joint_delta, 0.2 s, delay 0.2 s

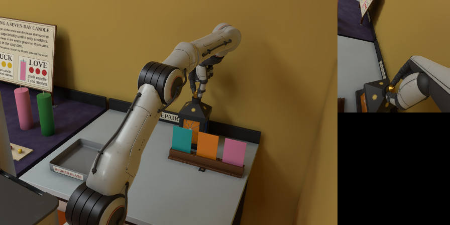R joints 2 40 50 8 84 -87, 790 102 1098, 0 -1 -100, 56 83 -1, 10, tips 22 45 177, 22 89 178, 10 64 89, -15 61 80, -31 59 72. Torso joints 488. Base. Camera -410 -451 1667, 77 44 -45, 51 -86 4

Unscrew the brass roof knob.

R511618299447709329490t499513496i503484495m500500500r500501499l501500500 B500500500
